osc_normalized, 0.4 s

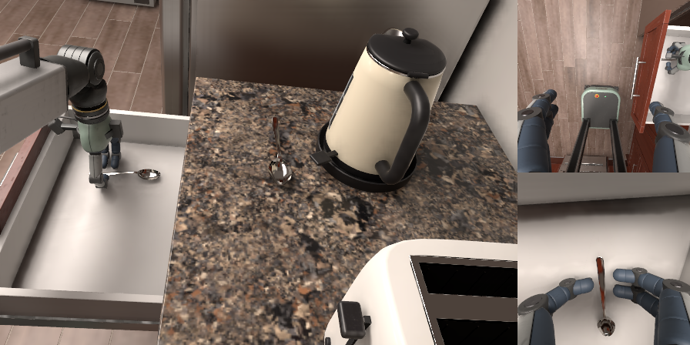R 636 -320 768, -3 -7 -100, 100 1 -3, 23, tips 0 -21 130, 12 19 130, -12 19 131. L 555 -14 1101, 0 0 -100, 0 -100 0, 126, tips 0 75 145, 12 -74 147, -12 -74 147. Camera 15 -528 1435, 70 -10 -71, -2 -99 13

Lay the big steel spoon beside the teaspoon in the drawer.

[-0.001, -0.001, 0.346, -0.005, -0.002, 0.077, 0.63, 0.000, 0.000, 0.000, 0.000, 0.003, 0.000, 0.000, 0.000, 0.000, 0.000, 0.000, 0.000, 0.000, 0.000, 0.000, -1.00, 0.000, 0.000, 0.000, 0.000, 0.000, 0.000, 0.000, 0.000, 0.000]
